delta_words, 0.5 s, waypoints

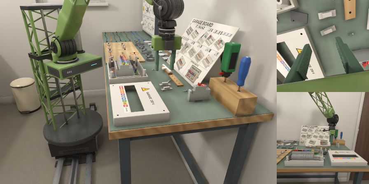R 110 276 775, -1 100 1, 98 1 18, 55. Base. Camera 377, 0 45 90, 100 0 0

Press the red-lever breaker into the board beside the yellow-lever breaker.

R right 133 down 10 near 103 tipright 1 B500500500
